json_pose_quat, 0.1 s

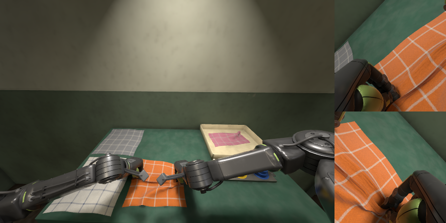R 425 -37 815, 1 1 -100, 98 21 1, 0, tips 10 44 120, 21 49 125, 5 62 124, -13 50 121, -28 85 110. L 434 148 815, 1 -2 -100, -98 19 -1, 0, tips 12 -55 120, 21 -48 124, 4 -59 125, -12 -50 122, -28 -53 109. Base. Camera 114 4 1307, 90 3 -44, 4 -100 0
{"right": {"position": [0.425, -0.037, 0.815], "rotation": [0.001, -0.628, -0.778, -0.005], "gripper": 0.000, "thumb": [0.010, 0.044, 0.120], "index": [0.021, 0.049, 0.125], "middle": [0.005, 0.062, 0.124], "ring": [-0.013, 0.050, 0.121], "little": [-0.028, 0.085, 0.110]}, "left": {"position": [0.434, 0.148, 0.815], "rotation": [0.002, 0.635, -0.773, 0.011], "gripper": 0.000, "thumb": [0.012, -0.055, 0.120], "index": [0.021, -0.048, 0.124], "middle": [0.004, -0.059, 0.125], "ring": [-0.012, -0.050, 0.122], "little": [-0.028, -0.053, 0.109]}, "base": [0.000, 0.000, 0.000]}

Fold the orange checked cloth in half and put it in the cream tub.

{"right": {"position": [0.424, -0.036, 0.821], "rotation": [0.002, -0.628, -0.778, -0.005], "thumb": [0.020, 0.070, 0.105], "index": [0.018, 0.025, 0.113], "middle": [0.005, 0.054, 0.121], "ring": [-0.013, 0.049, 0.121]}, "left": {"position": [0.433, 0.147, 0.821], "rotation": [0.003, 0.634, -0.773, 0.009], "thumb": [0.020, -0.080, 0.103], "index": [0.019, -0.033, 0.115], "middle": [0.005, -0.047, 0.120], "little": [-0.028, -0.052, 0.109]}}
